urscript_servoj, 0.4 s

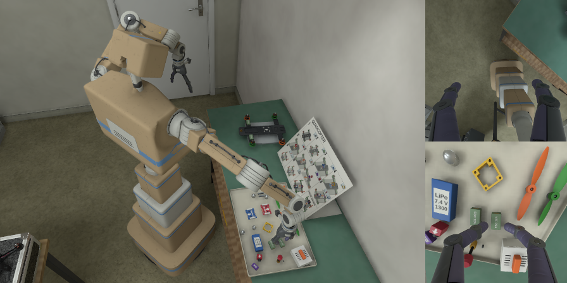R joints 72 96 -127 60 -40 26 94, 68 -740 40, -1 0 -100, 88 -48 -1, 28, tips 0 -23 146, 0 22 146. L joints 125 13 -117 100 -65 30 -94, 383 144 280, 0 0 -100, 0 -100 0, 126, tips 0 75 146, 0 -74 147. Torso joints 615. Base. Camera -511 -836 1293, 50 43 -75, 63 -77 -1
servoj([1.2558, 1.6825, -2.2220, 1.0431, -0.6900, 0.4595, 1.6429]) # right
rq_move(198) # right
set_thumb([0.000, -0.023, 0.146]) # right
set_index([0.000, 0.022, 0.146]) # right
servoj([2.1825, 0.2188, -2.0475, 1.7461, -1.1411, 0.5245, -1.6431]) # left
rq_move(0) # left
set_thumb([0.000, 0.075, 0.146]) # left
set_index([0.000, -0.074, 0.147]) # left
set_torso([0.615])
set_base([0.000, 0.000, 0.0000])

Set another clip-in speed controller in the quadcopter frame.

servoj([1.2273, 1.6348, -2.3415, 1.0323, -0.5203, 0.4998, 1.7485]) # right
rq_move(219) # right
set_thumb([0.000, -0.017, 0.146]) # right
set_index([0.000, 0.017, 0.146]) # right
set_base([0.000, 0.000, -0.0002])
